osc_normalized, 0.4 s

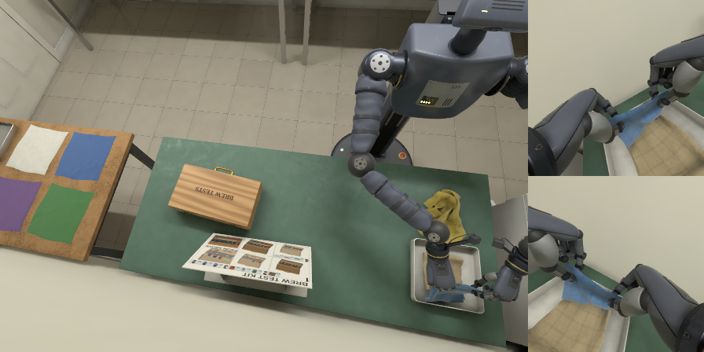R 718 88 907, 22 31 -92, 96 8 26, 0, tips 16 39 125, 17 54 126, 7 45 63, -10 43 56, -22 42 51. L 720 187 909, 21 -32 -93, -96 12 -26, 0, tips 17 -39 123, 16 -55 124, 6 -45 63, -10 -43 56, -22 -42 51. Base. Camera 782 -423 1960, -33 -15 -93, -16 98 -10

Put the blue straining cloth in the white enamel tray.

[-0.117, 0.001, -0.111, 0.004, -0.040, -0.001, 0.99, 0.000, 0.000, 0.000, 0.000, 0.000, 0.000, 0.000, 0.000, 0.000, 0.000, 0.000, 0.000, 0.000, 0.000, 0.000, -0.116, 0.004, -0.107, -0.007, -0.051, -0.001, 1.00, 0.000, 0.000, 0.000, 0.000, 0.000, 0.000, 0.000, 0.000, 0.000, 0.000, 0.000, 0.000, 0.000, 0.000, 0.000, 0.000, 0.000, 0.000]
